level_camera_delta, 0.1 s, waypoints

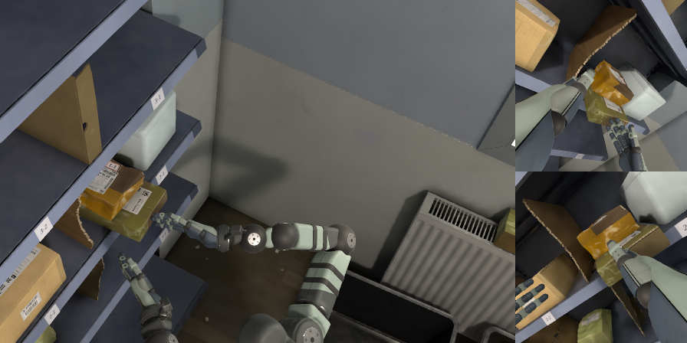R -66 1362 798, -78 1 -63, -63 3 78, 24, tips 47 87 62, 23 120 81, 4 128 86, -15 122 82. L -81 1295 715, 39 2 92, 91 -17 -38, 25, tips 47 -87 62, 23 -120 81, 4 -129 85, -14 -118 86. Camera 1715, 8 80 60, 99 -10 0

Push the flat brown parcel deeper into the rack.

R470497518498504494501t499500500i500501500m500500500r500500500 L500500500500499500499t499500500i500500500m500500500r500496495
